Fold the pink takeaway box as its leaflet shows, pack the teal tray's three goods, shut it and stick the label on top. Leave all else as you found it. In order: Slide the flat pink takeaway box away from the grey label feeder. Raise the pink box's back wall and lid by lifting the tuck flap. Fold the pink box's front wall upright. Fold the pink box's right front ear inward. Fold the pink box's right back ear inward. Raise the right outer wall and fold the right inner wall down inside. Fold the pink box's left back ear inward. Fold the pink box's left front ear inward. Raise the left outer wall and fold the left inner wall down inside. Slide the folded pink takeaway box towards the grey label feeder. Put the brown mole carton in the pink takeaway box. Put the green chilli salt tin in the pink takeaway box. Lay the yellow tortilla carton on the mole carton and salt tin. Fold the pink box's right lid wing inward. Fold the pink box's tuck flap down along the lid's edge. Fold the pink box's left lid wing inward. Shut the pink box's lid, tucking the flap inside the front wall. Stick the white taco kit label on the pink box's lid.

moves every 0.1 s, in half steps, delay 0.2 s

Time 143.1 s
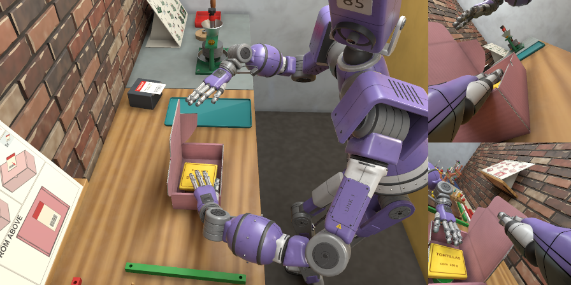C543 R492689496467587464448451430030t555604574i527644597m504653602r483642601e578690553 L492739432490591539523541412030t558397574i527357597m504347602r482355597e564691359

R437470403498500501500
R439494411
R446516423
R464534452
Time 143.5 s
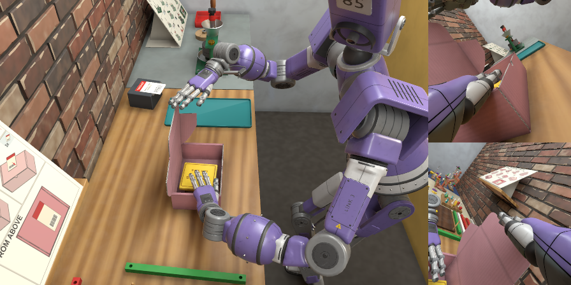C543 R480681475467587463449451429030t555604574i527644597m504653602r483642601e558691540 L492739432490591539523541412029t555396574i527357597m504347602r482355597e564691359

R487542482
R516538500499500505500
R535530500501500509500i500501499
R541530499502500511500i500499501
